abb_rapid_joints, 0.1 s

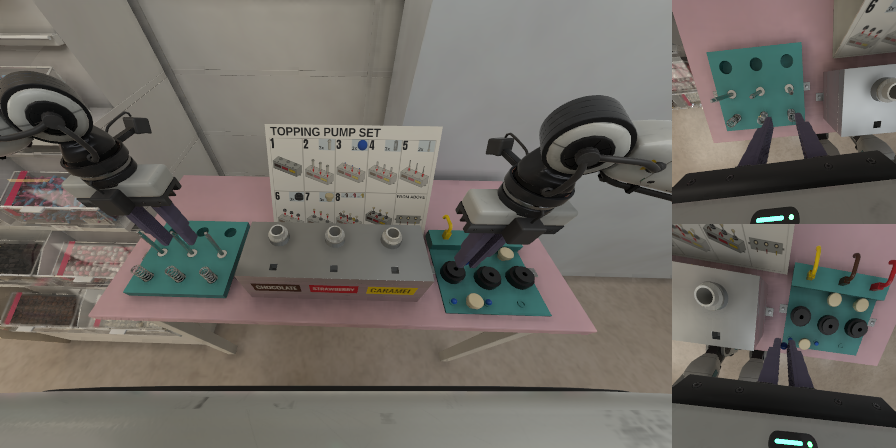R joints 90 64 -87 127 -89 92 -115, 357 -253 132, 0 -1 -100, -2 -100 1, 13. L joints 99 69 -98 115 -86 89 -134, 404 323 139, 0 -1 -100, 2 -100 1, 40. Torso joints 357. Base. Head 0 52. Camera 145 0 517, 61 0 -79, 0 -100 0
T_ROB_R: MoveAbsJ [89.8,63.8,-87.3,127.1,-88.7,92.5,-115.2], vmax, fine, tool0;
T_ROB_R: g_MoveTo 12.6;
T_ROB_L: MoveAbsJ [99.5,69.2,-97.6,114.7,-86.2,89.3,-133.5], vmax, fine, tool0;
T_ROB_L: g_MoveTo 40.2;
Set_torso [357.1];
Set_base [0.0,0.0,0.0];
Set_head [0.0,52.1];

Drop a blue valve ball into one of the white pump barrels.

T_ROB_R: MoveAbsJ [99.5,53.8,-94.7,124.3,-83.7,89.4,-108.4], vmax, fine, tool0;
T_ROB_R: g_MoveTo 9.0;
T_ROB_L: MoveAbsJ [98.8,75.9,-98.3,113.3,-88.1,89.3,-140.6], vmax, fine, tool0;
Set_torso [355.4];
Set_head [0.1,52.1];
